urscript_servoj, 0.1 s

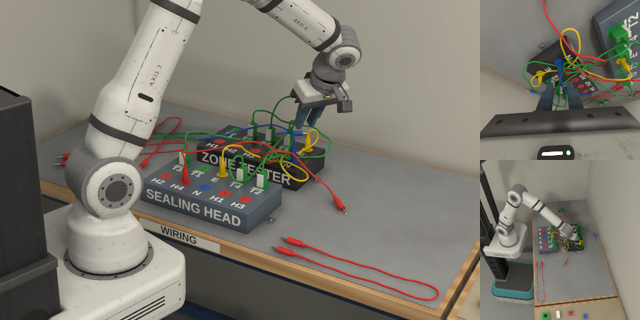R joints 15 22 104 33 58 -108, 576 -31 161, 12 45 -88, -96 28 1, 23. Torso joints 481. Base. Camera -632 -1001 805, 65 63 -43, 70 -71 2
servoj([0.2645, 0.3890, 1.8187, 0.5843, 1.0198, -1.8870])
rq_move(202)
set_torso([0.481])
set_base([0.000, 0.000, 0.0000])

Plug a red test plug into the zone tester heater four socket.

servoj([0.2142, 0.3746, 1.7842, 0.3883, 1.0065, -1.7059])
